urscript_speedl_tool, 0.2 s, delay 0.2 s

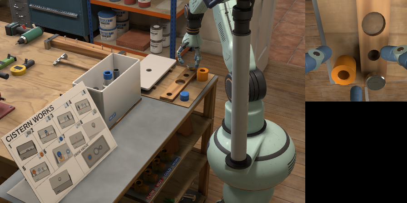R 179 1034 1926, 0 100 -2, -47 2 88, 71, tips 0 -44 146, 38 22 146, -38 22 147. Base. Camera 1162, 0 55 84, 100 1 0

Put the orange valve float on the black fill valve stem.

speedl(in_tool([-0.118, 0.000, 0.059, -0.01, -0.06, -0.38]), a=5)
rq_move(126)
set_thumb([0.000, 0.000, 0.000])
set_index([0.000, 0.000, 0.000])
set_middle([0.000, 0.000, 0.000])
set_base([0.000, 0.000, 0.00])
